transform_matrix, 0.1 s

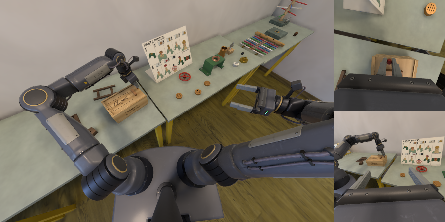R 311 -332 274, 57 79 -21, 80 -59 -6, 110. L 565 146 114, 14 -19 -97, -80 -60 0, 14. Base. Camera 39 -7 650, 50 -5 -86, -9 -100 0
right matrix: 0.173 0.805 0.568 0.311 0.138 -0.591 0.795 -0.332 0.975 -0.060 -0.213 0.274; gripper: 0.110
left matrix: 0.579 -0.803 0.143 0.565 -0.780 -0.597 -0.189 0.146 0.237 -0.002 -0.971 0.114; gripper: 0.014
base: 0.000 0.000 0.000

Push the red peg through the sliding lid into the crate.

right matrix: 0.173 0.805 0.568 0.311 0.137 -0.591 0.795 -0.332 0.975 -0.059 -0.213 0.274
left matrix: 0.580 -0.803 0.140 0.565 -0.780 -0.597 -0.189 0.147 0.235 0.000 -0.972 0.106; gripper: 0.000
